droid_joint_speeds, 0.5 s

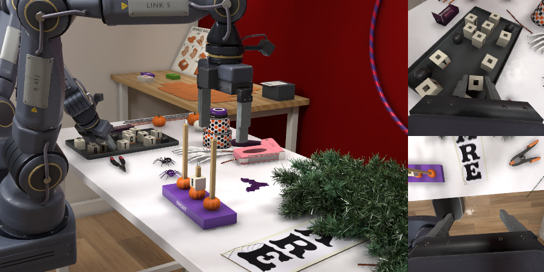R joints -3 1 -36 75 -16 93 -36, 321 -500 303, 0 0 -100, 0 -100 0, 110. L joints 26 25 15 131 -128 38 128, 448 333 26, 56 31 -77, 48 -88 0, 37. Torso joints 503. Base. Camera -254 -1316 571, 53 80 -27, 84 -54 3

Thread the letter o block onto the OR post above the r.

[0.00, 0.00, 0.00, 0.00, 0.00, 0.00, 0.00, 0.00, 0.01, -0.01, 0.01, 0.00, -0.02, -0.01, 0.02, 0.73, 0.000, 0.000, 0.000, 0.000]
